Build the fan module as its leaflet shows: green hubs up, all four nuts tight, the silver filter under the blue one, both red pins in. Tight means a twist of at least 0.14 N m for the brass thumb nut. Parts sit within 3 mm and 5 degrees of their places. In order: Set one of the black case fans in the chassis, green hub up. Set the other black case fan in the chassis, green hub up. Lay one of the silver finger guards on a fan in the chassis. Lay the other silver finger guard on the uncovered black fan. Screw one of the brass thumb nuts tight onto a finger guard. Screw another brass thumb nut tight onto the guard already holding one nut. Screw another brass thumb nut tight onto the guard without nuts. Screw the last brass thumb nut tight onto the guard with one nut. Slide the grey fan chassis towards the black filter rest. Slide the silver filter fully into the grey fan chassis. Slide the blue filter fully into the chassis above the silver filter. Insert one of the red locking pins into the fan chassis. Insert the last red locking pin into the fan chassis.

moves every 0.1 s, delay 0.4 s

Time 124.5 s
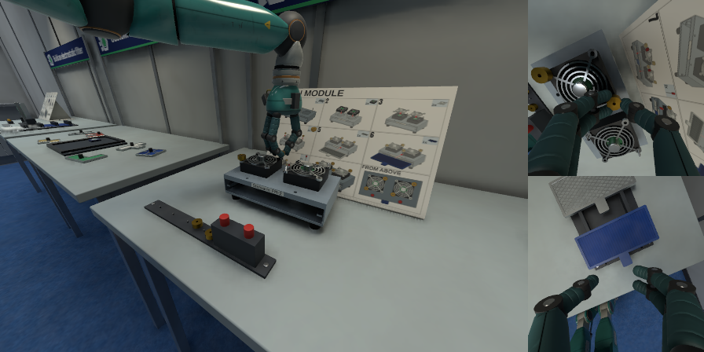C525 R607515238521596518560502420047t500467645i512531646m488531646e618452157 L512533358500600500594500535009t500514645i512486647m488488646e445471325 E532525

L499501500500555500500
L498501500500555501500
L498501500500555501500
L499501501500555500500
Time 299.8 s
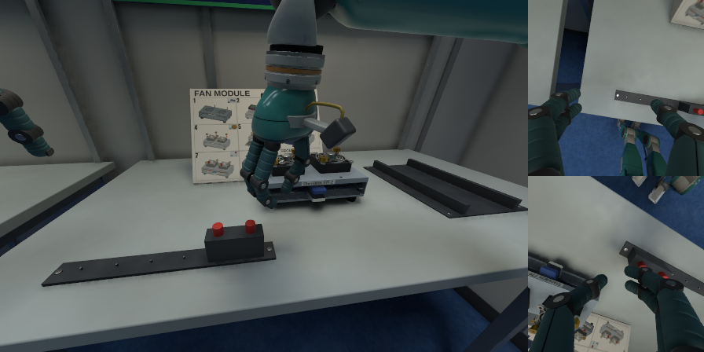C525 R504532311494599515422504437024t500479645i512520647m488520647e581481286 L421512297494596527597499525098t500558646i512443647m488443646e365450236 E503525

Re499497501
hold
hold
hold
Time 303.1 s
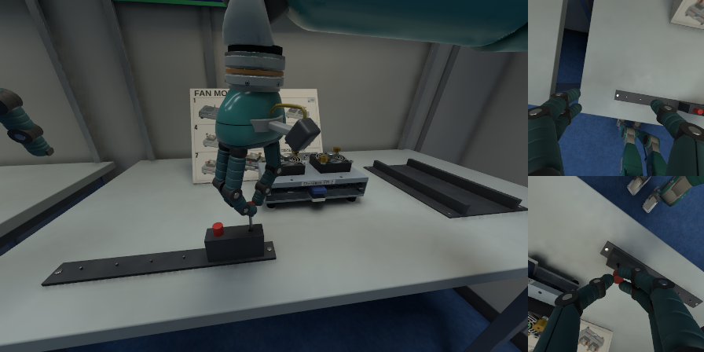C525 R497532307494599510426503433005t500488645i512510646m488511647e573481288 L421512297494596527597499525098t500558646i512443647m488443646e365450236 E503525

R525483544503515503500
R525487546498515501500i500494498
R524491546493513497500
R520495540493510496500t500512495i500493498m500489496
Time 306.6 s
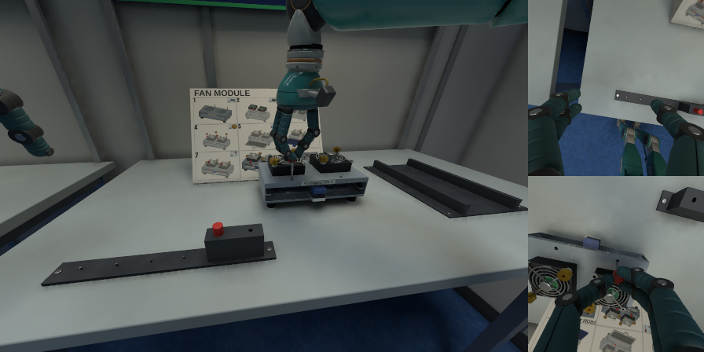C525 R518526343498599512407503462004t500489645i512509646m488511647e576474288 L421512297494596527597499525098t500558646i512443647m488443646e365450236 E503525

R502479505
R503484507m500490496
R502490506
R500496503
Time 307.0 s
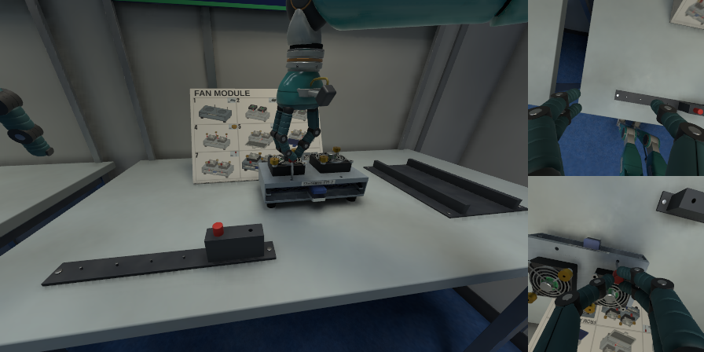C525 R518525343499599512407503462004t500489645i512509646m488511647e576474289 L421512297494596527597499525098t500558646i512443647m488443646e365450236 E503525

hold
Rt500510496i500495498m500489495
hold
hold
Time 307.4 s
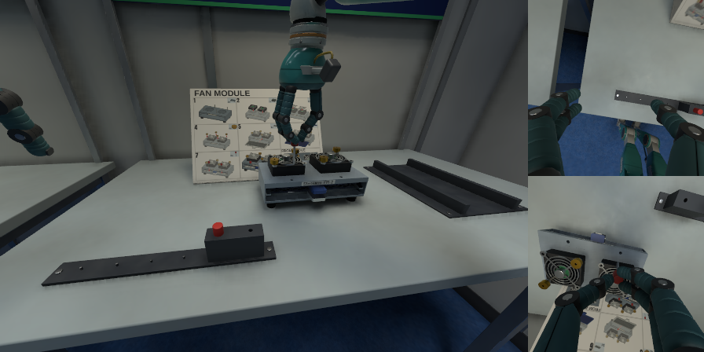C525 R519517345499599512407503462005t500489645i512509646m488511647e575470289 L421512297494596527597499525098t500558646i512443647m488443646e365450236 E503525

Ri500494498m500488495
Rt500511495
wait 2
R499509496
R497517493
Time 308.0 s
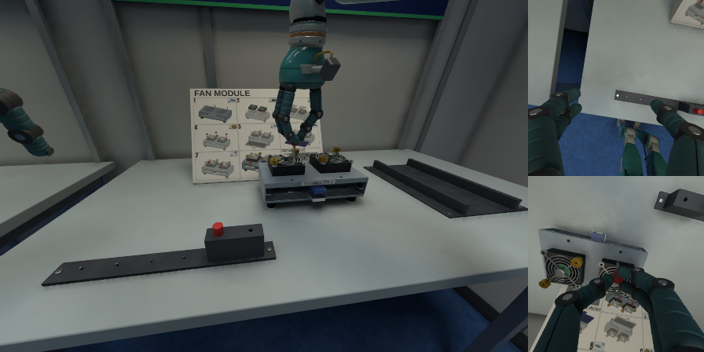C525 R519517345499599512407503462004t500489645i512509646m488511647e575469289 L421512297494596527597499525098t500558646i512443647m488443646e365450236 E503525

R498519494
R499515496
R499509498
hold
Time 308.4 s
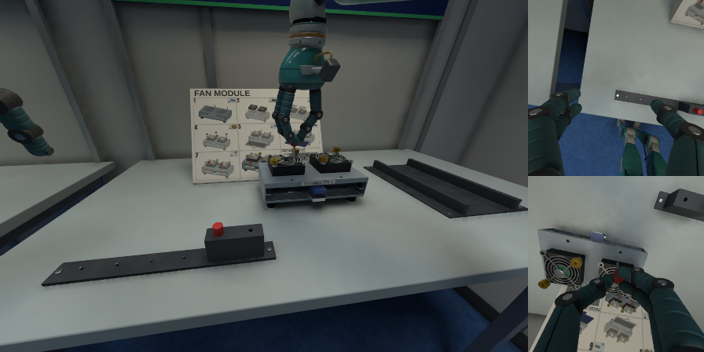C525 R518518345499599513407503462004t500489645i512509646m488511647e575470289 L421512297494596527597499525098t500558646i512443647m488443646e365450236 E503525

hold
hold
R500501500
R500503500
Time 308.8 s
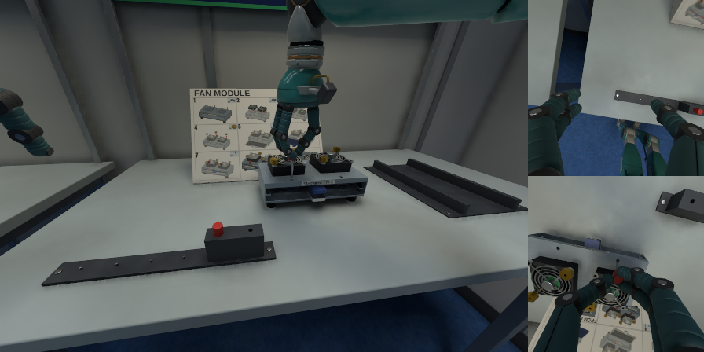C525 R518525343499599512407503462004t500489645i512509646m488511647e576474288 L421512297494596527597499525098t500558646i512443647m488443646e365450236 E503525

R500505500
R500506500
R501506499t500511495i500493497m500487494
R500500500t500512495
hold
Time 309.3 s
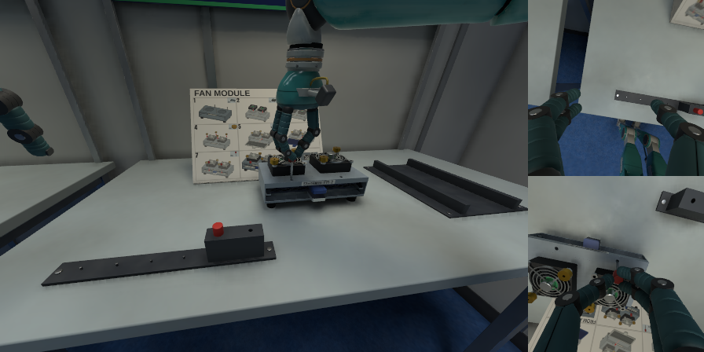C525 R518526343498599512407503462004t500489645i512509646m488511647e576474288 L421512297494596527597499525098t500558646i512443647m488443646e365450236 E503525

hold
L500499500
hold
hold
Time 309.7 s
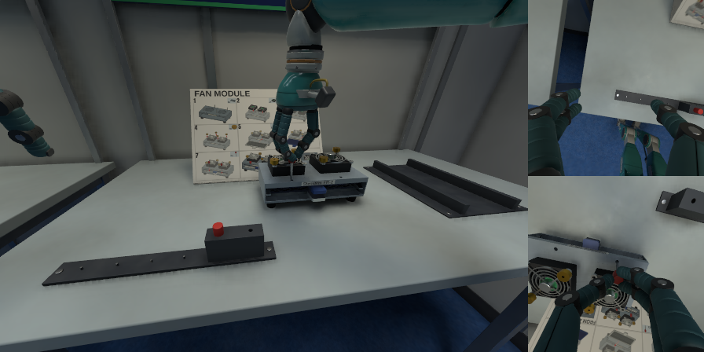C525 R520530344498599512407503463004t500489645i512509646m488511647e578479290 L423517299494596527597499525098t500558646i512443647m488443646e367455238 E503525

R501490500
R502481501
R502479505
R502484508499500500500
R501490506
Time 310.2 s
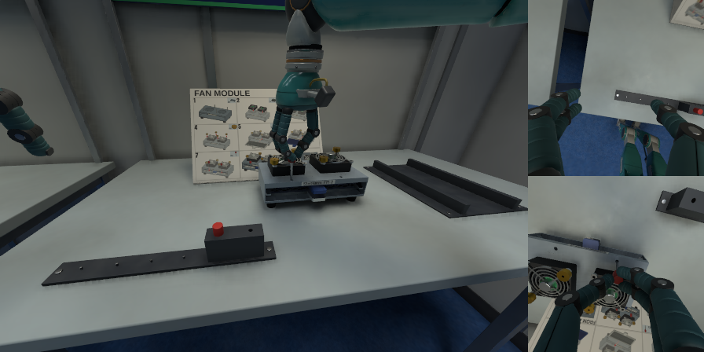C525 R518526343499599512407503462004t500489645i512509646m488511647e576474289 L421512297494596527597499525098t500558646i512443647m488443646e365450236 E503525

R500496502
hold
hold
hold
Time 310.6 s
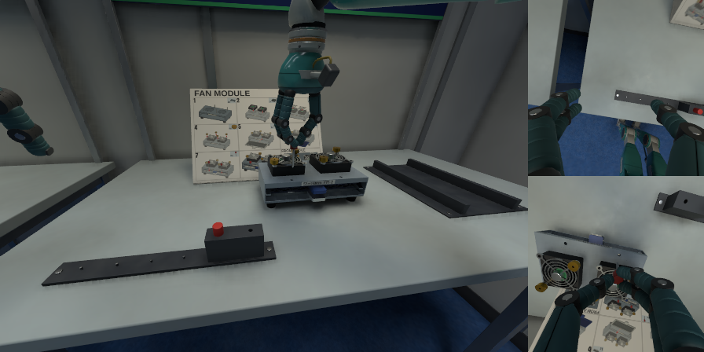C525 R521523346499599512407503463004t500489645i512509646m488511647e577475290 L423517299494596527597499525098t500558646i512443647m488443646e367454238 E503525

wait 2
R500509497
R499517493
R499519493
R500515496
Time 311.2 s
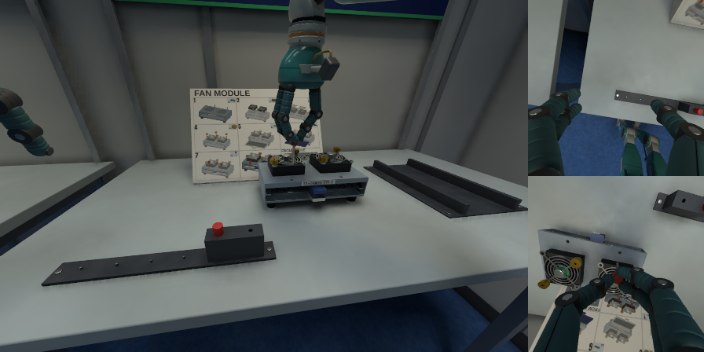C525 R518517345499599512407503462004t500489645i512509646m488511647e574469289 L421512297494596527597499525098t500558646i512443647m488443646e365450236 E503525

R500509498
hold
hold
hold
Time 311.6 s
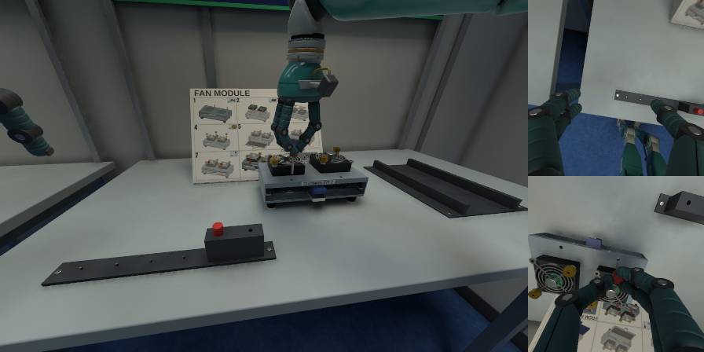C525 R518523343499599512407503462004t500489645i512509646m488511647e576473289 L421512297494596527597499525098t500558646i512443647m488443646e365450236 E503525

R500501500
R500503500
R499505500
R499506500
R500506500
R501505500
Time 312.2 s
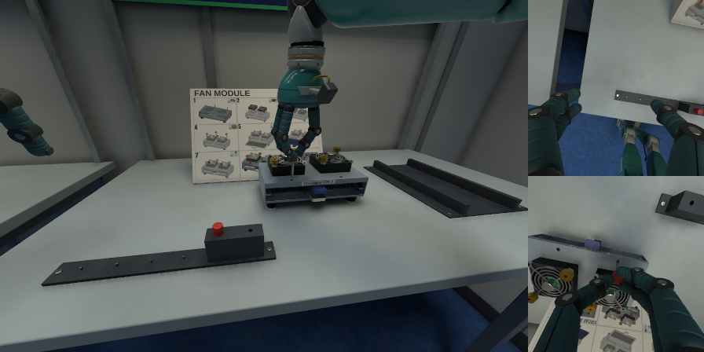C525 R518525343499599512407503462004t500489645i512509646m488511647e576474288 L421512297494596527597499525098t500558646i512443647m488443646e365450236 E503525

R500505500
R500505500
R500506500
R501505500
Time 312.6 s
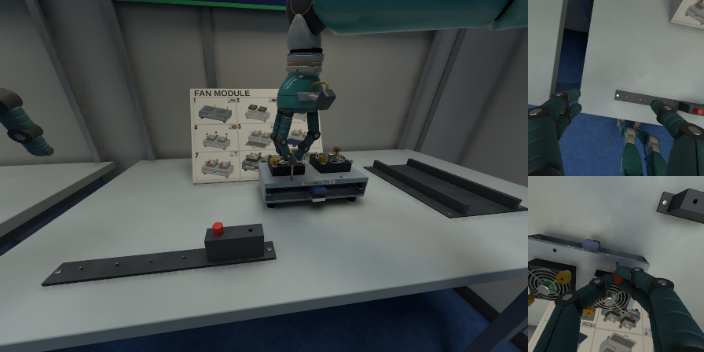C525 R518527343499599512407503462004t500489645i512509646m488511647e576475288 L421512297494596527597499525098t500558646i512443647m488443646e365450236 E503525

R501505500
R501505500
R500505500
R500505500
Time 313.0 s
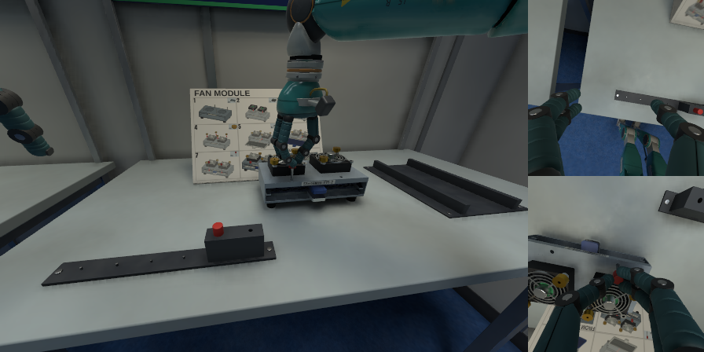C525 R518530343499599511407503462004t500489645i512509646m488511647e576477288 L421512297494596527597499525098t500558646i512443647m488443646e365450236 E503525

R500505501
R501505501
R501505500
R501505500
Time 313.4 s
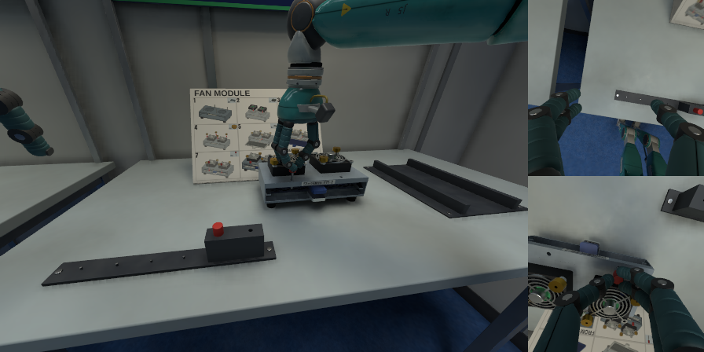C525 R518532343498599512408503462004t500489645i512509646m488511647e576477288 L421512297494596527597499525098t500558646i512443647m488443646e365450236 E503525

R500505500
R500506500
R501506500
R501505500
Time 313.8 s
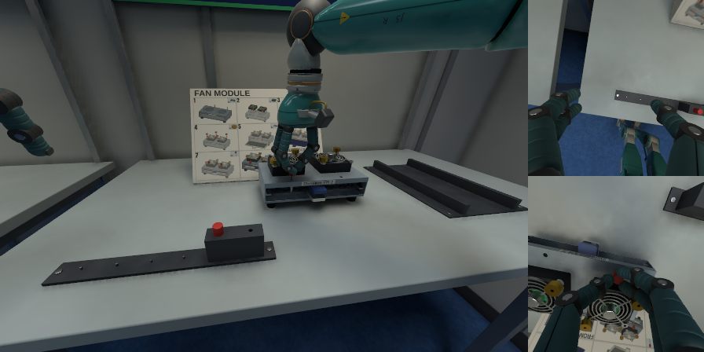C525 R518534343499599512408503462004t500489645i512509646m488511647e576479288 L421512297494596527597499525098t500558646i512443647m488443646e365450236 E503525

R501504500
hold
hold
R500500500
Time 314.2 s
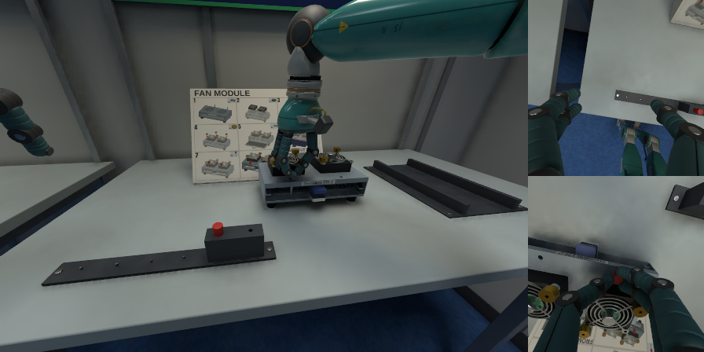C525 R519536343498599512408503462004t500489645i512509646m488511647e576480288 L421512297494596527597499525098t500558646i512443647m488443646e365450236 E503525

hold
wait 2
Rt500511496i500494498m500489496
R501501500t500505498i500498499m500495498
Rt500499500i500501500m500501500
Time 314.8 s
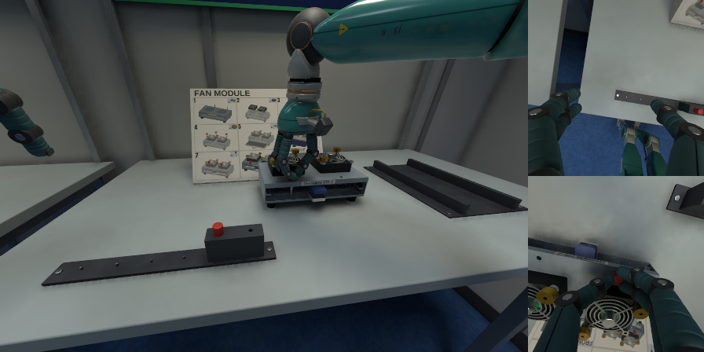C525 R518537343498599512408503462004t500489645i512509646m488511647e576480288 L421512297494596527597499525098t500558646i512443647m488443646e365450236 E503525

R501502500t500498500i500502500m500502500
Rt500497500i500503500m500503500
Rt500496500i500504500m500504500
Rt500492500i500510501m500508500
Ri500511500m500508499
Ri500507500m500505499
Ri500502500m500501500
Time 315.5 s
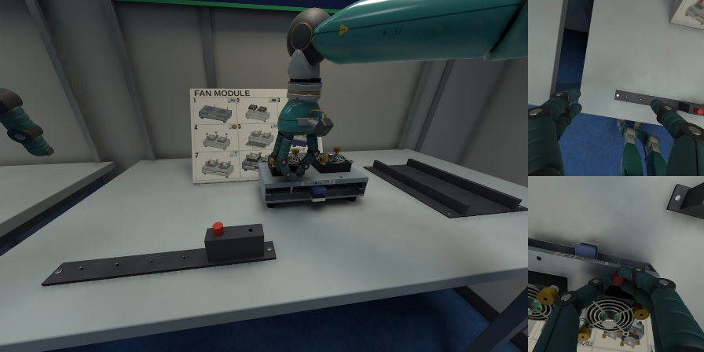C525 R519537343498599512408503462009t500487646i512511646m488514647e576480288 L421512297494596527597499525098t500558646i512443647m488443646e365450236 E503525

hold
hold
R500499500
R500492499
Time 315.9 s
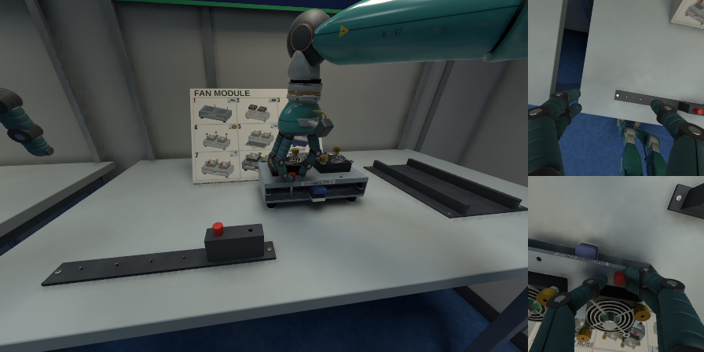C525 R519537343499599512408503462025t500479646i512521646m488521646e576480288 L421512297494596527597499525098t500558646i512443647m488443646e365450236 E503525

R499483497
R492483490501499501500
R483490481503497502500
R477495474506494503500
R473497470509491504500
R470499467509489503500
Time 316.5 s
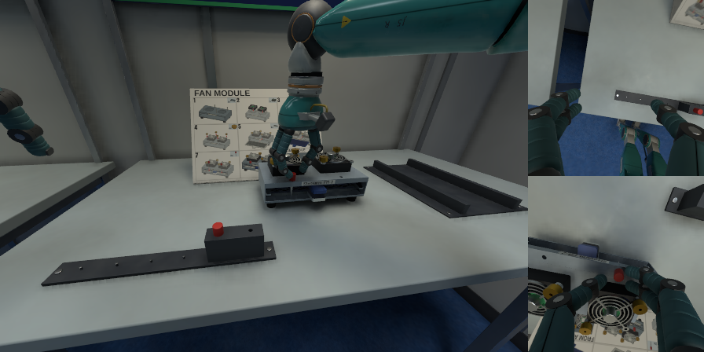C525 R519534342499599512407503462025t500479646i512521646m488521647e577478288 L421512297494596527597499525098t500558646i512443647m488443646e365450236 E503525

R468499465506488502500
R467500466500488499500
R467502467495489496500
R467503468492490495500
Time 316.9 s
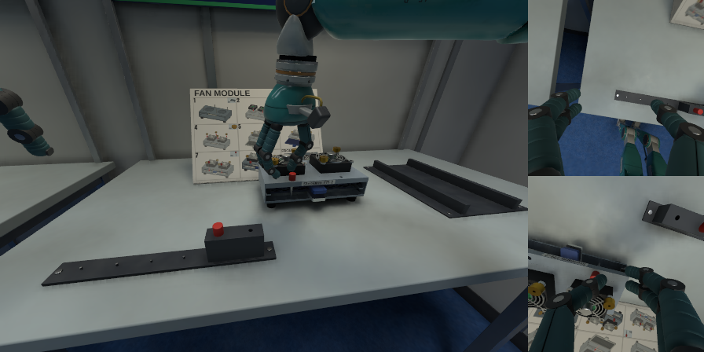C525 R509530332493598520411503454025t500479646i512521646m488521647e580479287 L421512297494596527597499525098t500558646i512443647m488443646e365450236 E503525

R469504469491491495500
R477506476494495496500
R487508485497498498500
R494507493
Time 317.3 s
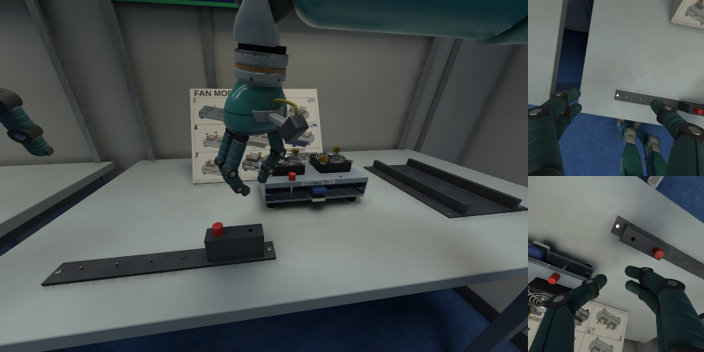C525 R495531317490597520421505440025t500479646i512521646m488521647e573480288 L421512297494596527597499525098t500558646i512443647m488443646e365450236 E503525

R497504498
hold
hold
hold
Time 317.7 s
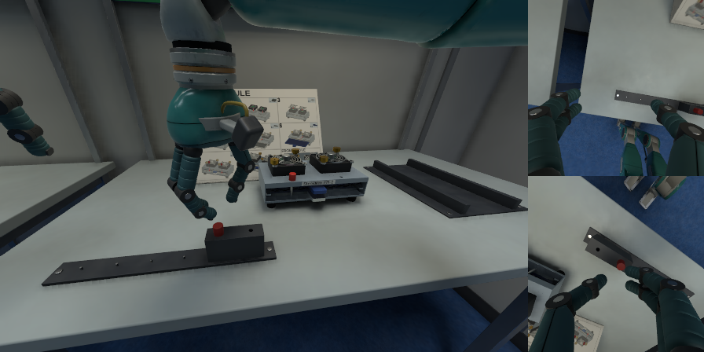C525 R485533306495599511426504433025t500479646i512521646m488521647e561481289 L421512297494596527597499525098t500558646i512443647m488443646e365450236 E503525

R501509500
R502518500
R501519499
R500513500
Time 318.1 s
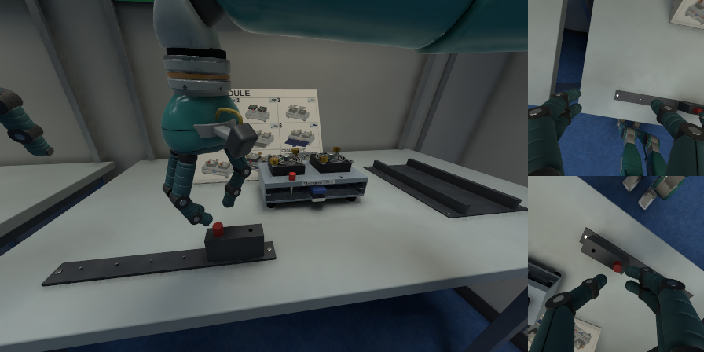C525 R484534305495599511426503433025t500479646i512521646m488521647e561481289 L421512297494596527597499525098t500558646i512443647m488443646e365450236 E503525

R500507500
hold
hold
hold
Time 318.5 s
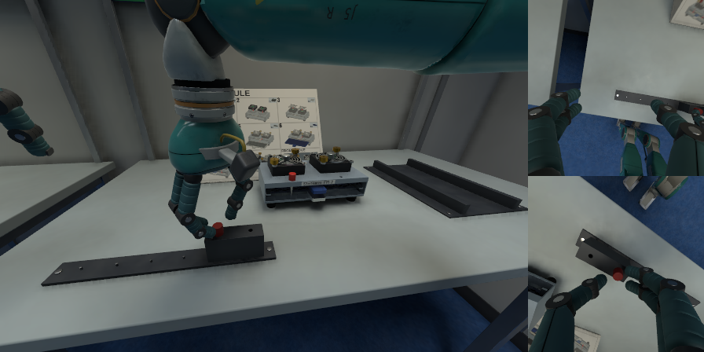C525 R484541305495599511426503433025t500479646i512521646m488521647e561485288 L421512297494596527597499525098t500558646i512443647m488443646e365450236 E503525

Rt500505500i500495500m500495500
hold
Rt500505500i500495500m500495500
Rt500505500i500495500m500495500
Rt500505500i500495500m500495500
Rt500505500i500495500m500495500
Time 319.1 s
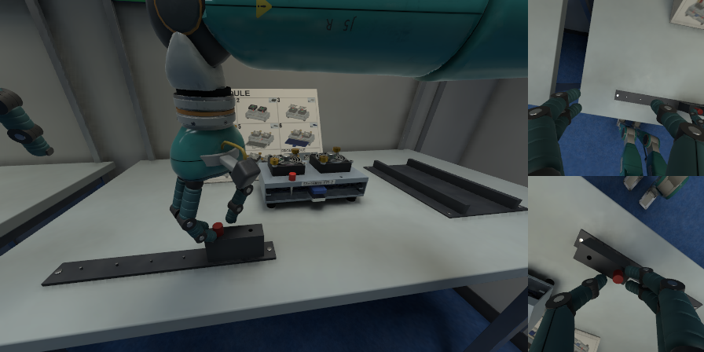C525 R484542305495599511426503433021t500481646i512518647m488519647e561486288 L421512297494596527597499525098t500558646i512443647m488443646e365450236 E503525

Rt500505500i500495500m500494500
Rt500500499i500495500m500499500
Rt500505498i500497499m500496498
Rt500510495i500494497m500492496
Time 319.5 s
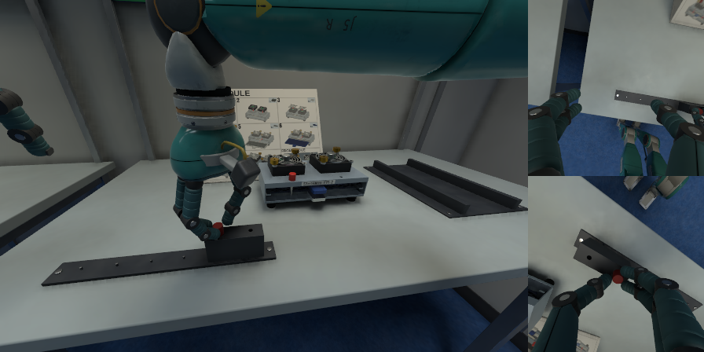C525 R484542305495599511426503433009t500487646i512513647m488513647e561485288 L421512297494596527597499525098t500558646i512443647m488443646e365450236 E503525

Rt500513494i500494496m500491496
Rt500510496i500495497m500493497
R500495500i500495498m500492497
R500485500
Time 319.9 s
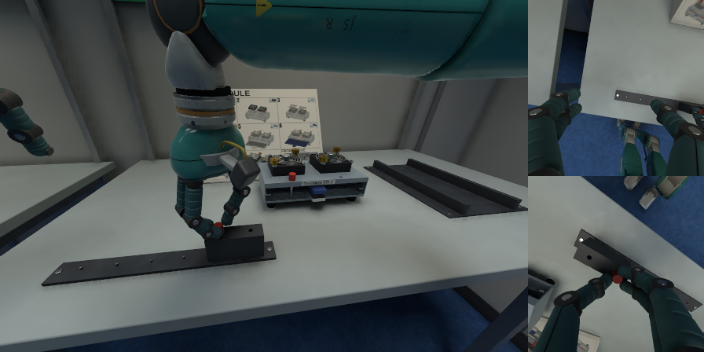C525 R484542305495599511426503433007t500487646i512510647m488512647e561485288 L421512297494596527597499525098t500558646i512443647m488443646e365450236 E503525

R500478500
R500476500
R504477502t500510496i500494498m500491497
R509478506501501501500
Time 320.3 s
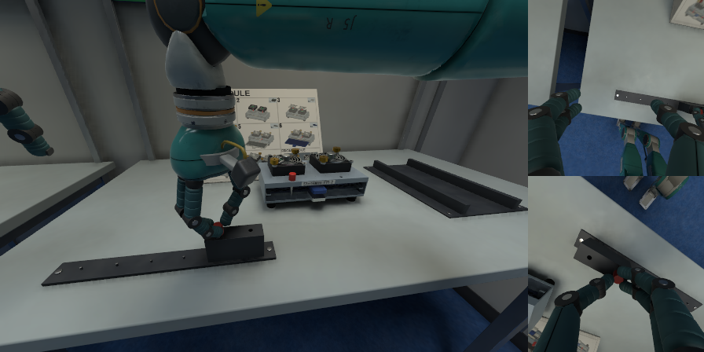C525 R484541305495599511426503433005t500489645i512510646m488512647e561485288 L421512297494596527597499525098t500558646i512443647m488443646e365450236 E503525

R519480513503502501500
R532482521506504502500i500493497m500490496
R540485526509506504500
R542488528511507505500
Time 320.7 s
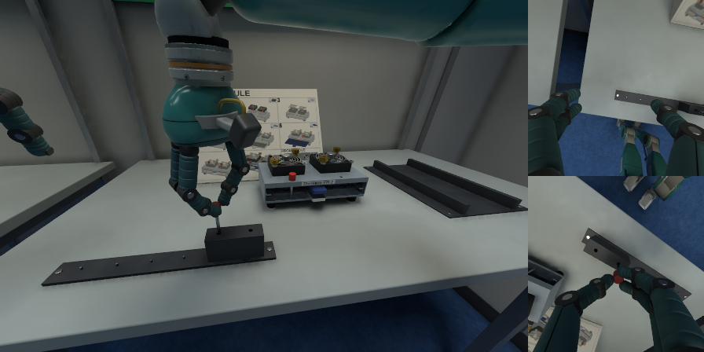C525 R485530306494599511426503433005t500489645i512510646m488512647e563479289 L421512297494596527597499525098t500558646i512443647m488443646e365450236 E503525

R542489529510508505500
R543491529508509504500
R543492529504509503500
R543493529498509501500
